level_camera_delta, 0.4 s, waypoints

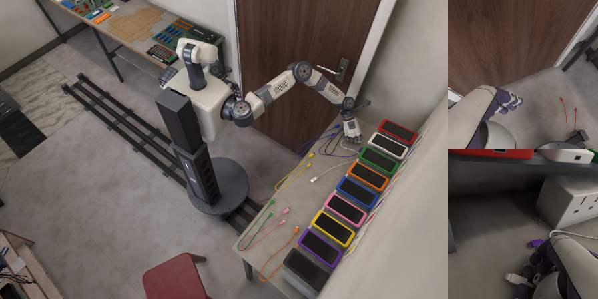R 591 1329 883, 38 93 0, 1 0 -100, 1, tips 18 34 106, 19 55 108, 7 44 71, -10 40 63, -21 40 56. L -78 1320 1237, 6 74 -67, -68 -46 -57, 96, tips 15 12 123, 21 -106 124, 4 -106 125, -13 -107 122, -28 -104 102. Base. Camera 2104, -9 84 54, 99 10 0

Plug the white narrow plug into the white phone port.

R500483500500500500499t500501499i501495499m500500495r500500496l500500497 L500500500 B500500500
